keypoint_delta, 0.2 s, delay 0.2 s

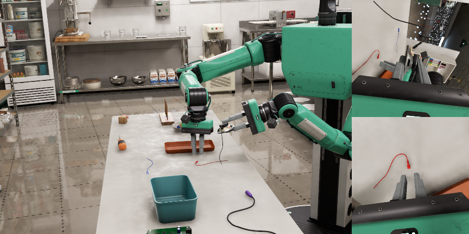R 60 568 1590, -1 100 -5, -94 0 34, 16. L 158 439 1480, -95 31 4, -31 -95 1, 23. Camera 606, -1 26 97, 100 4 0

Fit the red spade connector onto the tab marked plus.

R500500497499501500499501501 L500500500507520500494478501
